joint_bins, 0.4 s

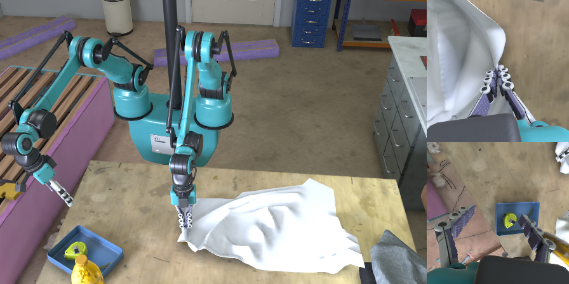R joints 8 46 103 13 101 -152, 655 -204 186, -17 25 -95, 57 81 11, 100. L joints -1 37 145 -3 80 14, 576 179 20, 17 6 -98, 22 -98 -2, 3. Torso joints 70. Camera 1603 472 1291, -75 -14 -64, -18 98 0

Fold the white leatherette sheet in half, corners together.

128 127 128 128 128 128 220 124 123 121 128 127 132 0 128
